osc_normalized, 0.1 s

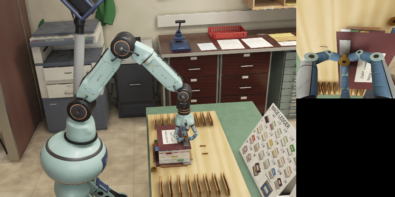R 455 -58 120, 2 0 -100, -89 46 -1, 20, tips 0 -22 131, 15 6 131, -15 6 131. Base. Camera 296 -1515 1058, -1 90 -44, 100 -2 -5

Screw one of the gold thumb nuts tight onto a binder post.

[0.000, 0.005, 0.009, 0.000, 0.000, 0.000, 0.93, 0.000, 0.000, 0.000, 0.000, 0.000, 0.000, 0.000, 0.000, 0.000, 0.000, 0.000, 0.000]
